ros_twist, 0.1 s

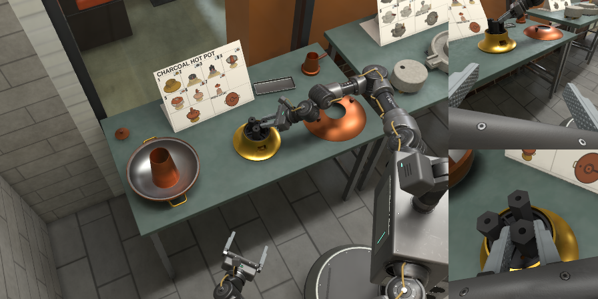R 590 -442 136, 83 0 -56, 0 -100 0, 28. L 542 133 207, -12 -97 -20, -97 16 -18, 110. Base. Camera 436 681 1623, 16 -53 -83, -97 -23 -4

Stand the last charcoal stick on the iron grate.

right_twist: {linear: {x: 0.003, y: -0.001, z: -0.008}, angular: {x: -0.07, y: 0.02, z: 0.08}}
right_gripper: {position: 0.043}
left_twist: {linear: {x: 0.000, y: 0.000, z: 0.000}, angular: {x: 0.00, y: 0.00, z: 0.00}}
left_gripper: {position: 0.110}
cmd_vel: {linear: {x: 0.000, y: 0.000}, angular: {z: 0.00}}
